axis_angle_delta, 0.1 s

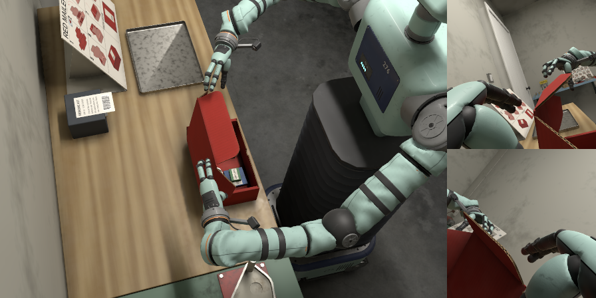R 457 -125 236, 28 63 -73, 53 53 66, 81, tips 13 -10 103, 18 89 104, 3 89 105. L 521 141 210, -32 -69 -65, -35 72 -60, 81, tips 13 10 103, 18 -89 104, 4 -90 105. Base. Camera 689 660 1216, -17 -51 -85, -97 23 6

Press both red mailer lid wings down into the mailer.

right position: 2.1 -1.7 0.1; rotation: 0.15 0.45 0.88 13.0; thumb: 0.0 0.0 0.0; index: -0.1 0.0 0.0; middle: 0.0 0.0 0.0
left position: 0.0 0.1 0.0; rotation: -0.94 0.32 -0.13 0.1; thumb: 0.0 0.0 0.0; index: 0.0 0.0 0.0; middle: 0.0 0.0 0.0
base: 0.0 0.0 0.0
